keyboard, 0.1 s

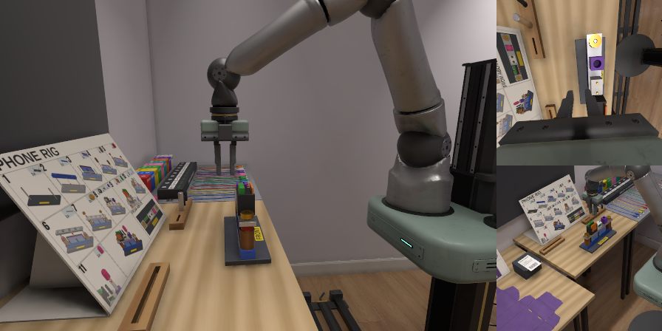R -57 145 663, -1 100 0, 99 1 10, 22. Base. Camera 1129, 0 20 98, 100 1 0

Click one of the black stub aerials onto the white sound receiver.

> a14 f6 w18 z2
